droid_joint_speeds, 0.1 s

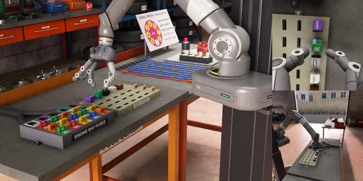R joints 68 42 -14 92 15 66 -49, 268 -552 60, 29 12 -95, 38 -92 -1, 39, tips 0 -32 176, 30 119 162, 0 30 178, -30 125 157. Torso joints 773. Base. Camera 1146 989 563, -55 -79 -29, -82 58 -2

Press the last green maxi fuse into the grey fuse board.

[0.01, 0.03, 0.00, -0.02, 0.00, 0.00, 0.00, 0.74, 0.000, 0.000, 0.000, 0.000, 0.000, 0.000, 0.000, 0.000, 0.000, 0.000, 0.000, 0.000, -0.001, 0.000, 0.000, 0.00]
